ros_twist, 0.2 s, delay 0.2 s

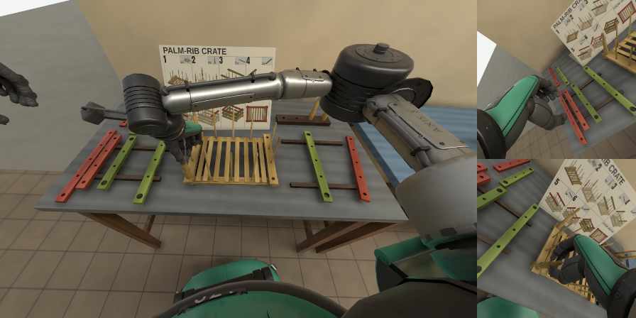R 435 52 126, -12 3 -99, 96 -26 -12, 14, tips 14 31 125, 23 60 125, 6 61 125, -10 43 56, -22 42 51. L 491 333 272, 1 0 -100, -94 34 -1, 39, tips 15 -20 124, 21 -74 125, 4 -74 125, -12 -75 122, -27 -77 109. Base. Head -14 44. Camera 135 -19 464, 60 -17 -78, -23 -97 3

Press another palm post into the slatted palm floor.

right_twist: {linear: {x: 0.076, y: -0.213, z: 0.060}, angular: {x: 0.00, y: 0.00, z: 0.00}}
right_gripper: {position: 0.032}
right_thumb: {thumb_x: 0.000, thumb_y: 0.000, thumb_z: 0.000}
right_index: {index_x: 0.000, index_y: 0.005, index_z: 0.003}
right_middle: {middle_x: 0.000, middle_y: 0.000, middle_z: 0.000}
right_ring: {ring_x: 0.000, ring_y: -0.003, ring_z: 0.018}
right_little: {little_x: -0.001, little_y: -0.005, little_z: 0.018}
left_twist: {linear: {x: 0.000, y: 0.000, z: 0.000}, angular: {x: 0.00, y: 0.00, z: 0.00}}
left_gripper: {position: 0.040}
left_thumb: {thumb_x: 0.000, thumb_y: 0.000, thumb_z: 0.000}
left_index: {index_x: 0.000, index_y: 0.000, index_z: 0.000}
left_middle: {middle_x: 0.000, middle_y: 0.000, middle_z: 0.000}
left_ring: {ring_x: 0.000, ring_y: 0.000, ring_z: 0.000}
left_little: {little_x: 0.000, little_y: 0.000, little_z: 0.000}
cmd_vel: {linear: {x: 0.000, y: 0.000}, angular: {z: 0.00}}
head: {pan: 0.00, tilt: 0.00}
